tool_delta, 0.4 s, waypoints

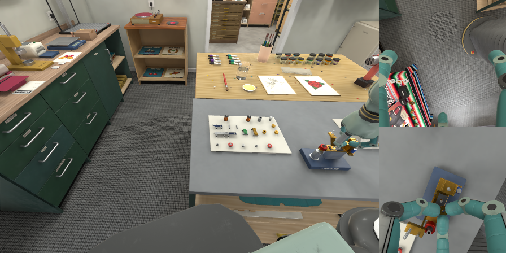R 553 449 363, 23 97 10, -16 14 -98, 10, tips 0 -13 132, 13 6 132, -10 6 132. L -519 169 79, 0 100 0, 95 0 31, 142, tips 0 82 147, 71 -41 147, -71 -41 147. Base. Head -18 45. Camera 567, 0 71 71, 100 0 0

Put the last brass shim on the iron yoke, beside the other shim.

R496497515500500500490t500503498i495497497m504499498 B500500500 E501500
